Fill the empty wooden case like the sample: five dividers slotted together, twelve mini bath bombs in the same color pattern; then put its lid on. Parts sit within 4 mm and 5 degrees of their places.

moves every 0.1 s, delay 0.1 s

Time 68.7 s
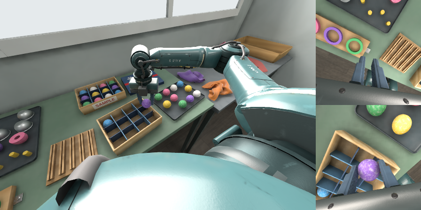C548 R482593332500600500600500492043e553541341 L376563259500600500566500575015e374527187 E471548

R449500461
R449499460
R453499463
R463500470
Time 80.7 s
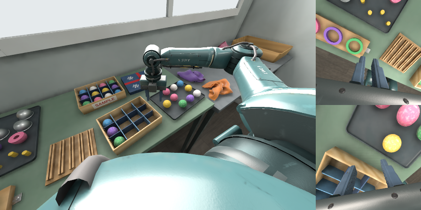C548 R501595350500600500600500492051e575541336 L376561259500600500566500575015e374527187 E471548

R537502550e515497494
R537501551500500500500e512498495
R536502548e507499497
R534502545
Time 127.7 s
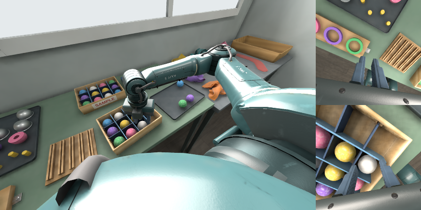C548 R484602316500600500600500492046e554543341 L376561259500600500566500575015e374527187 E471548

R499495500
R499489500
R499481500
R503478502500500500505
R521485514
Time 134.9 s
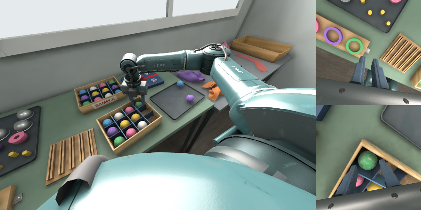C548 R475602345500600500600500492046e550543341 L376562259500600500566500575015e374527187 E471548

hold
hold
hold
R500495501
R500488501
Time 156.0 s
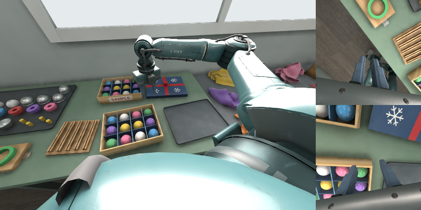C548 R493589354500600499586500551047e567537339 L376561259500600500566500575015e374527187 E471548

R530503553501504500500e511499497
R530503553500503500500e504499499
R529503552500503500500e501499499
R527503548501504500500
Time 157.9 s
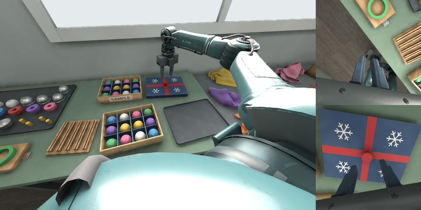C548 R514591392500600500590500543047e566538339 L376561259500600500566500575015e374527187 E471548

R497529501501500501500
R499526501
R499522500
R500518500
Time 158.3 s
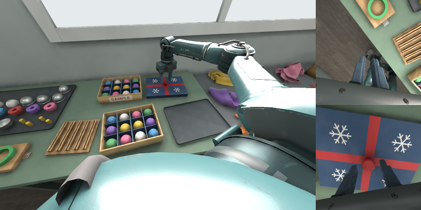C548 R513603393499600501590501543047e566542339 L376561259500600500566500575015e374527187 E471548

R500511500
hold
hold
R501500500500500500470
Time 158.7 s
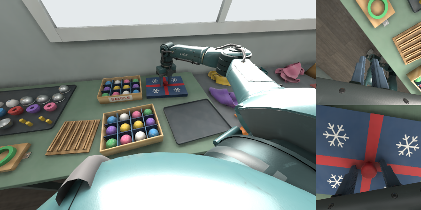C548 R512606393499600501590501543047e565544339 L376561259500600500566500575015e374527187 E471548

hold
hold
hold
hold
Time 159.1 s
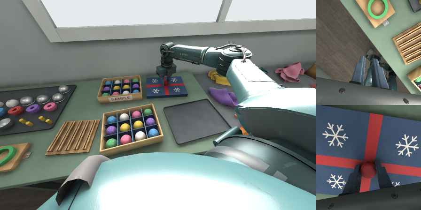C548 R513606393499600501590501543029e566544339 L376561259500600500566500575015e374527187 E471548

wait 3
R500494500
R499487500
R499476500
R499467499
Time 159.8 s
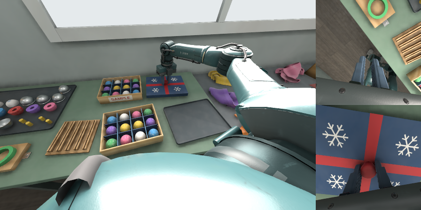C548 R513601392499600501590501543028e566542339 L376561259500600500566500575015e374527187 E471548

R497459496
R494459490
R486473475500498500500
R479490460500497500500
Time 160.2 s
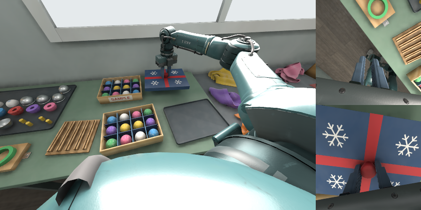C548 R511587389499600502590500543028e568536339 L376561259500600500566500575015e374527187 E471548

R475499453500497500500
R474500452499497500500e502496499
R474501451499496500500
R474500451500496500500
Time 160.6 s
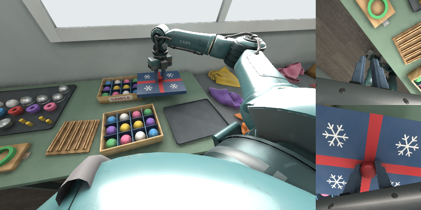C548 R499586367499600501587500548028e569534338 L376560259500600500566500575015e374527187 E471548

R474500452500497500500
R474501451499497500500
R474501451499497500500
R474500452499497500500
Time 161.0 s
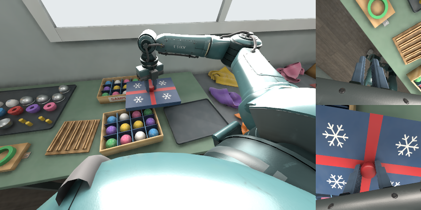C548 R490586348500600501585500552028e563535340 L376560259500600500566500575015e374527187 E471548

R474500451500496500500
R474500452500496500500
R474500451500497501500
R475500453500497501500
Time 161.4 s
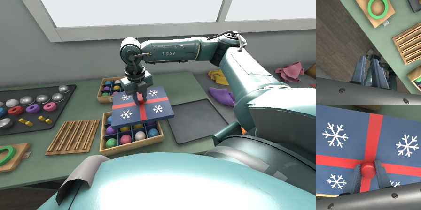C548 R479586328500600501583499556028e551534341 L376560259500600500566500575015e374527187 E471548

R480500462500497500500e469495499
R486500474
R493500486499499500500
hold
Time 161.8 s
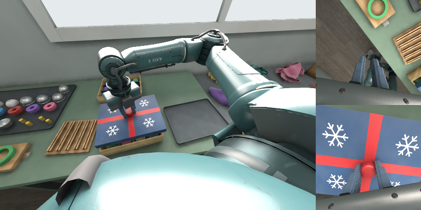C548 R472587313500600501581499559028e541533341 L376560259500600500566500575015e374527187 E471548

hold
hold
R498506498503500499500 Le500495499
R497511496505500498500
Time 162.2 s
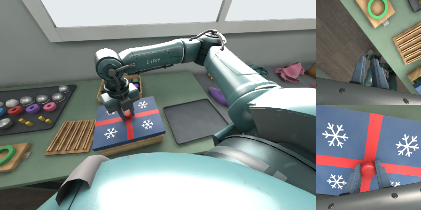C548 R471587313500600501581500559028e540533341 L376561259500600500566500575015e374526187 E471548

R498513497504500499500
R500511500
R501506502
R502503503
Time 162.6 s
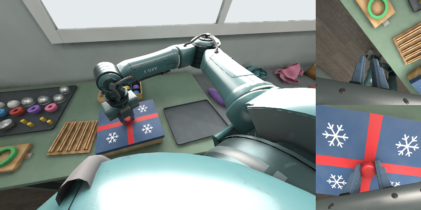C548 R471594312501600505581496559028e538536341 L376562259500600500566500575015e374527187 E471548

R502505504498500501500
R502508503495500502500
R501508501
R499507499
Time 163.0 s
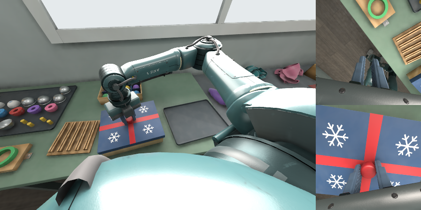C548 R471597313499600501581500559028e541539341 L376562259500600500566500575015e374527187 E471548

R499507499
R500506500
R500504500
hold
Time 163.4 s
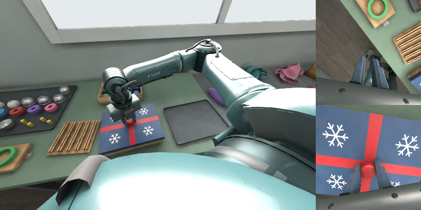C548 R471599313499600501581501559028e540540341 L376562259500600500566500575015e374527187 E471548

hold
R500502500500500500517
hold
hold
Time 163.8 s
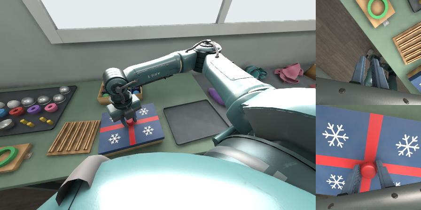C548 R471599313499600501581501559043e541540341 L376562259500600500566500575015e374527187 E471548

hold
R501498500
R500487500
R500474500
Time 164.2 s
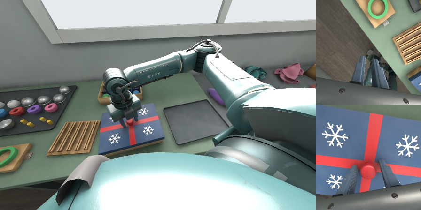C548 R471598313499600501581501559045e541539341 L376562259500600500566500575015e374527187 E471548

R503461502
R510454505500500500540
R521457511500500500540
R530465517499500499540
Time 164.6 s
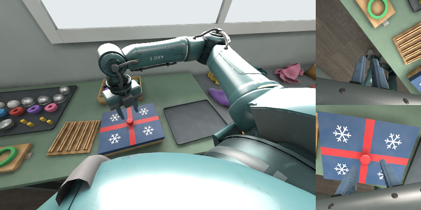C548 R476580315499600501581500559058e546531341 L376562259500600500566500575015e374527187 E471548

R536470521499500499540
R537473521500500500540
R530480516500500500534
R521486512
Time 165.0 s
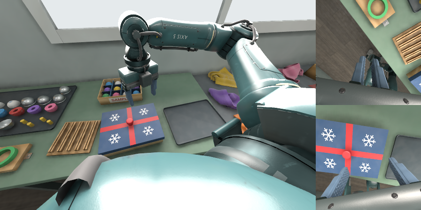C548 R490569323498600501581501559094e562528339 L376562259500600500566500575015e374527187 E471548

R511493507
hold
R500500500
R500500500
Re501496499
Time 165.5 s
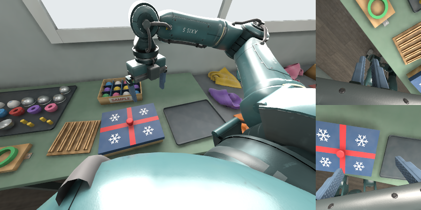C548 R493567325499600501581500559110e565527339 L376562259500600500566500575015e374527187 E471548

hold
hold
hold
hold
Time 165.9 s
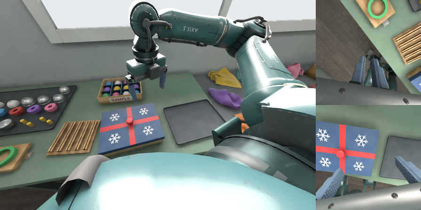C548 R493567325499600501581500559110e566526338 L376562259500600500566500575015e374527187 E471548

hold
hold
hold
hold
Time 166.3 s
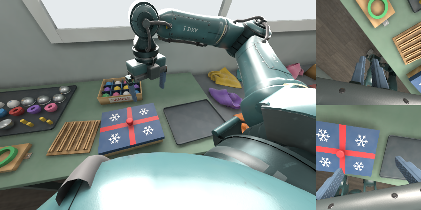C548 R493567325499600501581500559110e566526338 L376562259500600500566500575015e374527187 E471548

hold
hold
hold
hold
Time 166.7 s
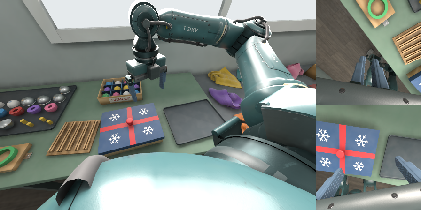C548 R493567325499600501581500559110e566526338 L376562259500600500566500575015e374527187 E471548

done
